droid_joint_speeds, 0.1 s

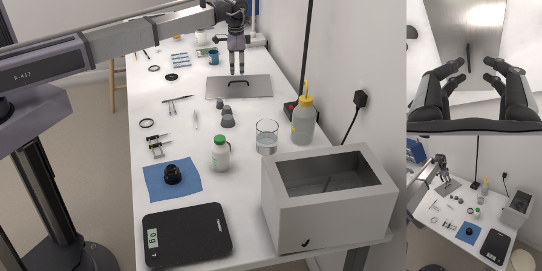R joints -64 199 199 0 -90 -57, 429 794 79, 0 0 -100, -53 85 0, 34, tips 18 -25 147, 18 25 147, -18 25 147, -18 -25 147. Torso joints 775. Camera 1166 -395 854, -49 62 -62, 82 57 -7

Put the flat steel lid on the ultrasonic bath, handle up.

[0.04, -0.001, -0.001, 0.01, 0.00, -0.04, 0.73, 0.000, 0.000, 0.000, 0.000, 0.000, 0.000, 0.000, 0.000, 0.000, 0.000, 0.000, 0.000, 0.000]
